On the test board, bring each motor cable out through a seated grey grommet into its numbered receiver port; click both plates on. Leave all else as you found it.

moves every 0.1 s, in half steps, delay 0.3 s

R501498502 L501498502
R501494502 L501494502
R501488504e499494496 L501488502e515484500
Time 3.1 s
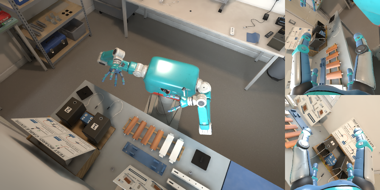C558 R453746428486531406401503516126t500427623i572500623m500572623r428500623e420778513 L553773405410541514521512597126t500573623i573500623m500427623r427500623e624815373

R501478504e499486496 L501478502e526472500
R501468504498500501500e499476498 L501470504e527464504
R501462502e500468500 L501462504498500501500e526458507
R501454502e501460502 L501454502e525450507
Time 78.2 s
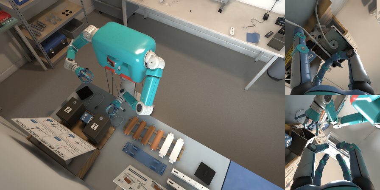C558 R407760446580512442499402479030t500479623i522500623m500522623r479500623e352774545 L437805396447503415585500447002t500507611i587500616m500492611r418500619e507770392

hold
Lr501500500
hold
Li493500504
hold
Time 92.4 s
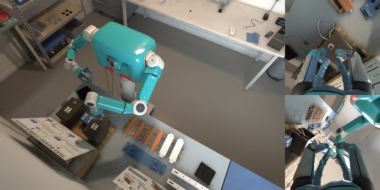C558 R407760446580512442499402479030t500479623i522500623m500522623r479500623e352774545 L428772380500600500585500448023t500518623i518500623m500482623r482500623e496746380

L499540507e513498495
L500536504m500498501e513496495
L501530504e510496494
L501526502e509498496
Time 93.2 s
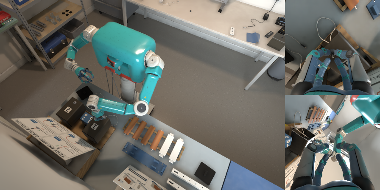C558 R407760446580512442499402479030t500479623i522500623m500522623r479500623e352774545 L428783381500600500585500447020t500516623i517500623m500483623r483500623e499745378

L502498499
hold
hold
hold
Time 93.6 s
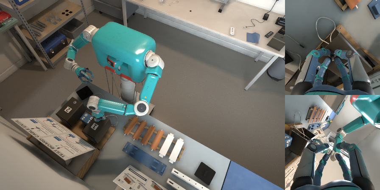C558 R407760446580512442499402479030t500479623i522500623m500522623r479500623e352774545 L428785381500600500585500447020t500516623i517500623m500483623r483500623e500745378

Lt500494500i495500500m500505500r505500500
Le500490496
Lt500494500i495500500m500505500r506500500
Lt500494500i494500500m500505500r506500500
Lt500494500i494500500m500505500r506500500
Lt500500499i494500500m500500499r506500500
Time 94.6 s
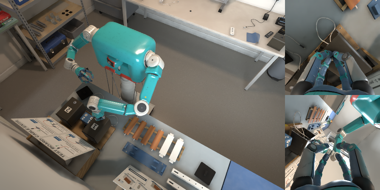C558 R407760446580512442499402479030t500479623i522500623m500522623r479500623e352774545 L428785381500600500585500447008t500509624i510500624m500488624r490500625e500743377

Lt500480486m500533474
Lt500478483i467500469m500537468r535500468
Lt500476480i464500464m500539463r537500464
Lt500474477i462500459m500541458r539500459
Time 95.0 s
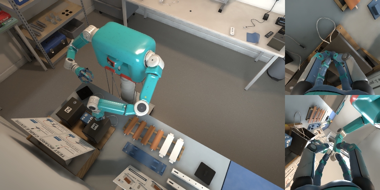C558 R407760446580512442499402479030t500479623i522500623m500522623r479500623e352774545 L428785381500600500585500447002t500505621i507500623m500489623r492500623e500744377

hold
Lt500474478
Li462499460m500541459r538499460
hold
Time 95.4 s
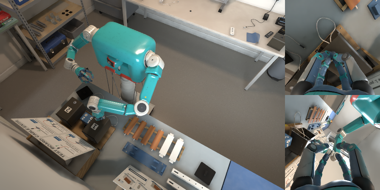C558 R407760446580512442499402479030t500479623i522500623m500522623r479500623e352774545 L428785381500600500585500447002t500504621i507500623m500489623r492500623e500744377

hold
Rt500501500i498500500m500498500r503500499 L498486501
Rt500505498i493500497m500492497r508500497 L498472501e499474492
Rt500501499i498500499m500498499r503500499 L498458501i462499460m500542457r538499461e501458487
Rt500505498i492500497m500492497r508500497 L499448503499500503500i463499461m500541458r538499460e499458487
Rt500500501i500500501m500500501r500500501 L503448503500502504500t500479484i468498470m500537467r534498469e508466488
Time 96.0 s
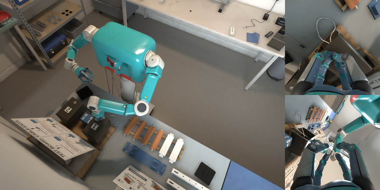C558 R407760446580512442499402479029t500479623i522500623m500522623r479500623e352774545 L428785381500600501585500448002t500504621i507500623m500489623r493500623e500744377

Rt500504499i494500498m500494498r506500498 L504434500499504507500t500482487i472498476m500534473r530498475e513450484
Rt500507497i490500495m500489495r510500495 L510420503497504510500i471498476m500535471r530498475e519446484
Rt500499501i503500502m500503502r496500502 L516414509498506512500t500480485i469497473m500537468r532497473
Rr493500503 L527412513498508516500t500481486i470497474m500536469r531497474e539450484
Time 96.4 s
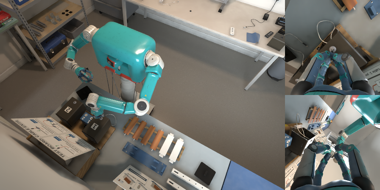C558 R407760446580512442499402479019t500483622i516500621m500516621r485500622e352774545 L428774381498600500584502447002t500504621i507500623m500489623r493500623e501732374

Rm500509504 L535412518495510519500i471497475m500535470r530497475e552442484
L541412522496510521500t500480485i469497473m500537467r532497473e558452488
R502494499 L542412524496512521500t500481487i471497476m501535470r530497476
R504478488499500498500 L543412521496512521500t500479484i468497471m501538465r533497471
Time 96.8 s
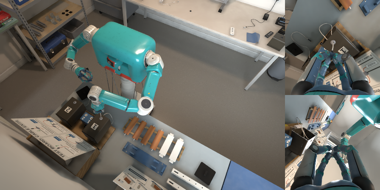C558 R407760446580512442499402479017t500484622i515500622m500514622r486500622e352774545 L431759383489599498582508443002t500504621i507500623m500489623r493500623e506724371

R507458474500498496500 L543412521496512521500t500476481i465497466m500540460r536497466
R512438465500496494500 L543412521496510521500t500474477i463497461m500542454r538497461
R517424461500496494500 L543412521496510521500t500474478i463497461r538497461
R523414465500498494500 L541412522496512521500i463497461r538497461
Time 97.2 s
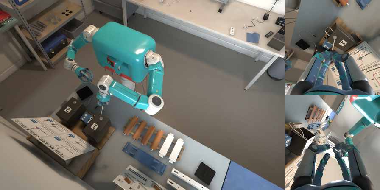C558 R407758445581511442499402479023t500482623i519500623m500519623r482500623e351774543 L439740387473596496575518436002t500504622i507500623m500489623r493500623e519715369

R527412470499498492500 L541414520496512521500i463497462m500542456r537497462
R527410472499496492500 L538420519497510519500i463497462r537497462
R531410475499496492500 L533424517497508514500i463497462r537497462
R532414477498498494500 L526428516496506512500t500475479i463497462r537497462
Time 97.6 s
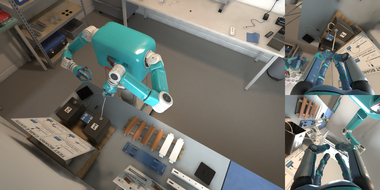C558 R411744437583508444495402479023t500482623i519500623m500519623r482500623e345770528 L448721391457590495565527429002t500504621i507500623m500489623r493500623e530709370

R529420482498498494500 L523432514498506512500i463497462m501542455r537497462
R523436487500498494500 L522436513497506510500i463497462r537497462
R516454491e492472464 L522440511497504510500i463497462r537497462
R509474496499500498500e493482483 L519442514498504512500i463497462r537497462
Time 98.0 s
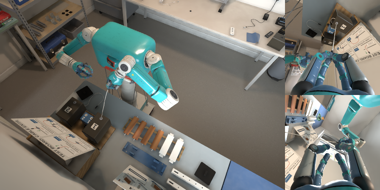C558 R417725431584503446490403479023t500482623i519500623m500519623r482500623e339763511 L455706395447585496557532425002t500504621i507500623m500489623r493500623e537703371

Re498494494 L515448516502506514500i463497461r537497462
L501478519510510520500i463496462m501542454r537496462
L487512520517512526500i463496462m501542454r537496462
L478530520519512527500i463496462m501542454r537496463
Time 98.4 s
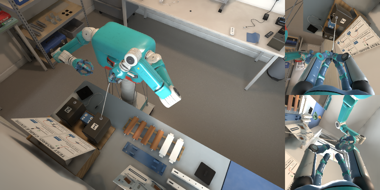C558 R420715428585501447488403479023t500482623i519500623m500519623r482500623e337756502 L459693397440580497552535422002t500504621i507500623m500489623r493500623e539698373

L474534521521512526500t500476480i463496462m501542454r537496463
L473536524522514528500t500478482i465496466m501541458r535496467
L475536523520514529500t500483488i471495475m501536467r529495476
L475534523520514529500i471495476m501536468r528495477
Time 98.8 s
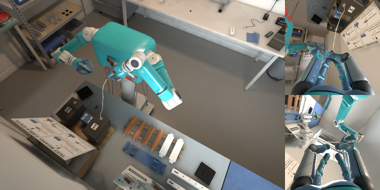C558 R421715428585500447488403479023t500482623i519500623m500519623r482500623e337756502 L457693401428569509538551423002t500504621i507500623m500489623r493500623e542707372

L475534523522512528500i471495476m501538463r528495477
L475534523521512526500t501483488i471495476m501538463r529494477
L475534523519514527500i471494476m501538463r529494477
L475534523520514529500i471494476m501538463r529494477
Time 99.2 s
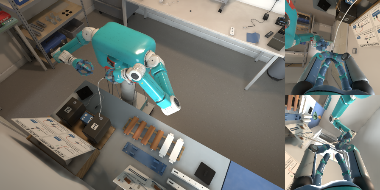C558 R421715428585500447488403479023t500482623i519500623m500519623r482500623e337756502 L451701406417550527518569429002t500504622i507500623m500489623r493500623e542725372

L475534523522512528500i471494476m501538463r529494477
L475532523521512526500i471494477m501538463r529494477
L475530523519512525500i471494476m501538462r529494477
L480526519515510522500i471494476m501538462r529494477
